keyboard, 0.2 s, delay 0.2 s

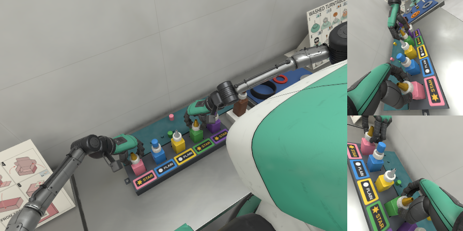R 29 655 520, 1 100 -1, -89 1 45, 27, tips 15 27 124, 24 69 125, 6 69 125, -10 41 57, -22 42 51. L -207 654 385, 0 100 -1, -66 0 -75, 27, tips 15 -26 124, 24 -68 125, 6 -69 125, -10 -42 56, -22 -42 51. Base. Camera 776, -7 74 66, 100 10 0

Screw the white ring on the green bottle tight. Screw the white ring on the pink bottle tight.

R> a1 i1 e25 x15 L> e25 x15
